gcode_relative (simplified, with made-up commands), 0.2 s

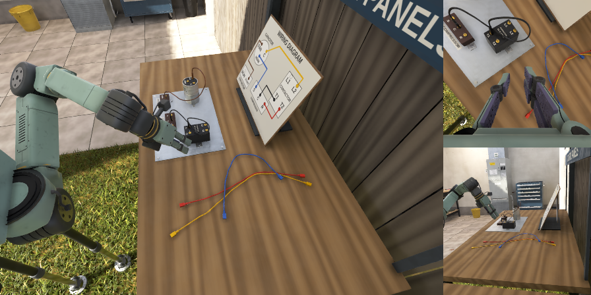R 600 79 985, 45 18 -87, 64 -75 18, 28. Base. Camera 541 -372 1522, 25 57 -79, 91 -41 -1

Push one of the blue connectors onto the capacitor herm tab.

G91 G1 X7.9 Y-51.4 Z-11.6 A-6.8 B2.4 C7.9 S27.8
